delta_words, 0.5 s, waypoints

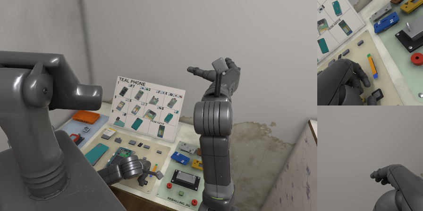R 157 223 565, -32 0 95, 94 -10 32, 96, tips 15 -12 123, 21 106 124, 4 106 125, -13 107 122, -28 104 102. L -24 792 619, 1 100 2, -28 2 -96, 8, tips 17 -30 107, 18 -63 108, 6 -43 74, -10 -40 66, -21 -39 60. Base. Camera 814, 3 54 84, 100 -5 0

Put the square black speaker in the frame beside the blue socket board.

R right 0t500500500i500500500r500500500 L down 24 tipaway 0 close 1t500500500i500500500m500500500r500500500l500500500 B500500500
